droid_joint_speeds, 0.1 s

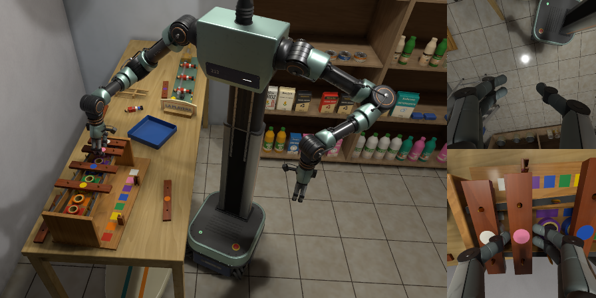R joints -1 46 95 46 -92 -14, 420 -470 199, 1 0 -100, 95 31 1, 35, tips 0 -27 145, 12 26 147, -12 26 147. L joints -29 73 128 59 -76 45, 309 381 241, 0 0 -100, -99 -14 0, 48, tips 0 33 145, 12 -32 146, -12 -31 147. Torso joints 931. Base. Camera 1258 428 1260, -69 -27 -67, -41 91 5

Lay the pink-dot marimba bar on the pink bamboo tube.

[-0.01, 0.16, 0.21, 0.17, -0.12, 0.17, 0.71, 0.000, -0.011, 0.000, 0.000, 0.000, 0.000, 0.000, 0.000, 0.000, 0.00, 0.00, 0.00, 0.00, 0.00, 0.00, 0.62, 0.000, 0.000, 0.000, 0.000, 0.000, 0.000, 0.000, 0.000, 0.000, 0.000, 0.000, 0.000, 0.00]
